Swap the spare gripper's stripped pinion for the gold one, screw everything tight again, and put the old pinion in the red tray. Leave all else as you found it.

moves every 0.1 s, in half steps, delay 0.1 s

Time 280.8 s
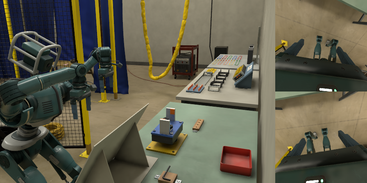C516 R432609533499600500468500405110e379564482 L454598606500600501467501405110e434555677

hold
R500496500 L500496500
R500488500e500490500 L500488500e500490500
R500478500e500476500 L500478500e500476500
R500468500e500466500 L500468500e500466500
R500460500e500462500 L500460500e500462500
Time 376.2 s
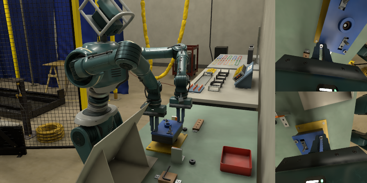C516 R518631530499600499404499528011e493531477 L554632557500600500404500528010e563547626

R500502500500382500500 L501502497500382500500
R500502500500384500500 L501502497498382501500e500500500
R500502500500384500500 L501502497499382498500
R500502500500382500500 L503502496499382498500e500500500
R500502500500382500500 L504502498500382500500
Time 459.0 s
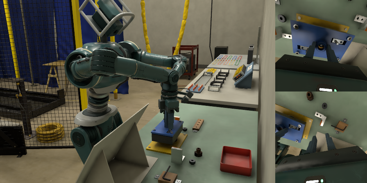C516 R532612498499600499518499402030e473534460 L536631544499600499456498410035e561563615

hold
hold
L500502500498500501510
hold
hold
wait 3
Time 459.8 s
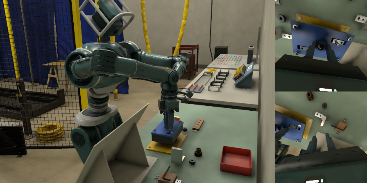C516 R532612498499600499518499402030e473534460 L536632544499600499456499410039e561563614

hold
hold
L500484500
L500458500
R507502515500496500492 L499446512500482500500
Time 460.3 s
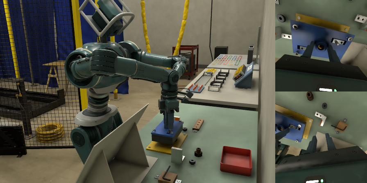C516 R532612498499600499518499402030e473534460 L536631544499600499456498410045e561563615

R518506543500490500500e537494523 L495458533502450499500
R525516572500480500500 L495476551502426499476
R523532591500472500500 L495488560500414500500e507494554
R518546586500472500500 L496494562501410502500e505500559
R512550563502480499500 L495496560503410501500e503502554
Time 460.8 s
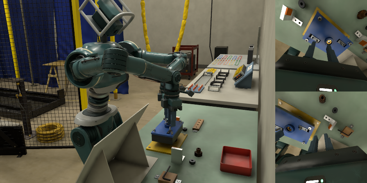C516 R536616512499600499532499405022e484535467 L535622554500600499504499400033e563559624

R506540537502488499500 L495506551503422501500
R502518514 L497520537502444499500
L497522521500468500500
L498512510500486500500
hold
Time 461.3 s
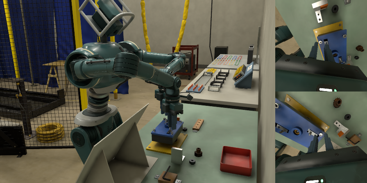C516 R538624521499600499542499409022e491539472 L534624565500600499561500421021e563562635

hold
R497514499 L500514500
R496528500 L500528500
R496532502 L500532500
R498524501500500500478 L500524500500500500478
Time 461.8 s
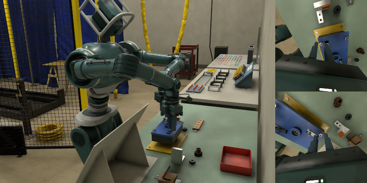C516 R538627521499600499542499409022e491541472 L534627566500600500562500422021e562563635

R500512500 L500514500
R500504500
hold
hold
R500502500
R500502500500508500500 L500502500500508500500
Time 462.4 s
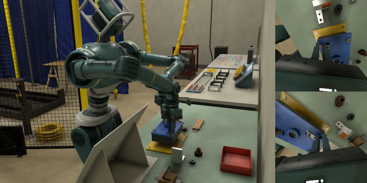C516 R538630521499600499542500409011e492542473 L534631566500600500562500422012e562565635

R500504500500550500500 L500504500500550500500e502490499
R500504500500594500500 L500504500500594500500
R500504500500614500500e501492502 L500504500500616500500
R500504500500620500500 L500504500500620500500
R502504499500620500500 L498504501500620500500e503478492
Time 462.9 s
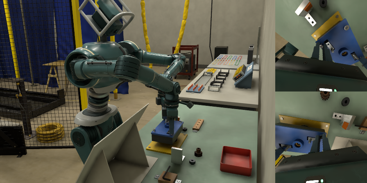C516 R538630521499600499485499401011e492542473 L534631566500600499509499400012e562562635

R501504497500620500500 L498504501500620500500
R501504497500620500500e501492502 L498504501503622501500
R499504498500620500500 L498504501503622501500
R499504498500622500500 L499504503500620500500
R499504498498622501500 L501504502500620500500e501486497
